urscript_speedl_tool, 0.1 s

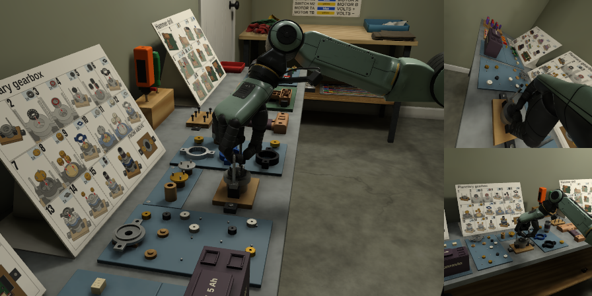R 37 373 752, -5 100 -5, -75 -7 -66, 1, tips 22 40 129, 25 66 131, 8 54 76, -13 51 68. Camera 437, 0 42 91, 100 0 0

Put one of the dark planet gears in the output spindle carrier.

speedl(in_tool([-0.001, 0.000, 0.025, 0.00, 0.00, 0.00]), a=5)
rq_move(255)
set_thumb([0.000, 0.000, 0.000])
set_index([0.000, 0.000, 0.000])
set_middle([0.000, 0.000, 0.000])
set_ring([0.000, 0.000, 0.000])
